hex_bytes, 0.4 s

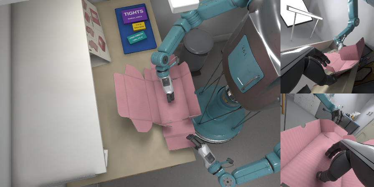R 134 1117 424, 17 99 -1, 14 -3 -99, 57, tips 15 11 124, 21 83 125, 4 83 125. L 224 1076 161, -51 61 61, 39 79 -47, 43, tips 16 -18 125, 21 -75 125, 4 -75 125. Base. Camera 1135, -2 94 35, 100 2 0

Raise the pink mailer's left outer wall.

80080080080080080064A80080080080080080080080080081A3B37FB824AA7A048FB7F37FD7F4800800800800800800800800800
